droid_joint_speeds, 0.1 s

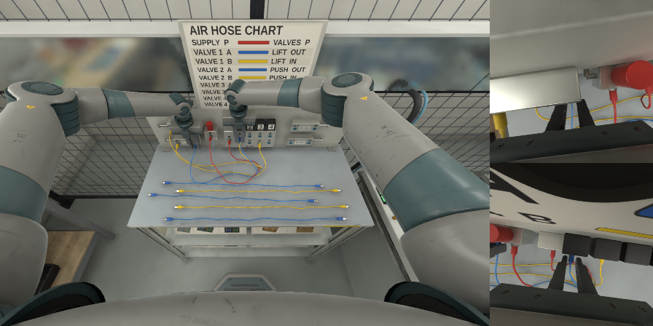R joints 85 3 -108 62 87 -68 61, 732 23 126, 13 -1 -99, 1 -100 1, 21. L joints 86 30 -116 74 88 -57 48, 732 240 78, 13 0 -99, 1 -100 0, 21. Torso joints 871. Base. Head 0 53. Camera 132 1 738, 60 0 -80, 0 -100 0

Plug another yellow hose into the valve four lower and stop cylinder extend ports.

[0.13, 0.11, 0.02, 0.35, -0.02, -0.09, 0.30, 0.83, 0.14, 0.12, -0.01, 0.32, -0.06, -0.09, 0.28, 0.83, 0.000, 0.000, 0.000, 0.00, 0.00, 0.00]
